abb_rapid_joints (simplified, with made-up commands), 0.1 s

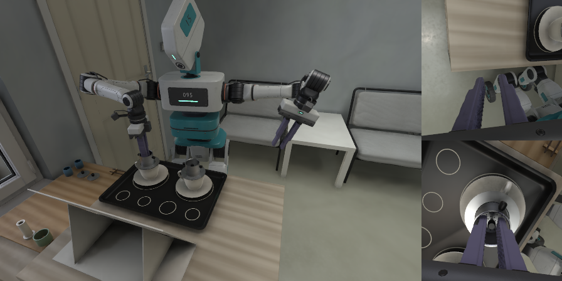R joints 114 35 -103 107 -71 85 -31, 423 -133 913, 0 0 -100, -99 -16 0, 17. L joints 122 77 -99 86 -64 108 17, 401 427 1004, 0 -34 -94, 0 -94 34, 24. Torso joints 263. Base. Camera 1139 301 1438, -85 -16 -50, -17 98 -3
T_ROB_R: MoveAbsJ [113.7,35.4,-103.3,106.6,-71.3,85.4,-31.1], v10, fine, tool0;
T_ROB_R: g_MoveTo 16.7;
T_ROB_L: MoveAbsJ [121.7,77.3,-98.7,86.0,-63.8,108.4,16.6], v10, fine, tool0;
T_ROB_L: g_MoveTo 23.9;
Set_torso [262.5];
Set_base [0.0,0.0,0.0];

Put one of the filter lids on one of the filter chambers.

T_ROB_R: MoveAbsJ [115.1,35.2,-102.0,105.7,-69.7,87.3,-31.5], v60, fine, tool0;
T_ROB_L: MoveAbsJ [121.7,77.4,-98.6,86.1,-63.8,108.4,16.6], v10, fine, tool0;
Set_base [-0.1,0.0,0.0];
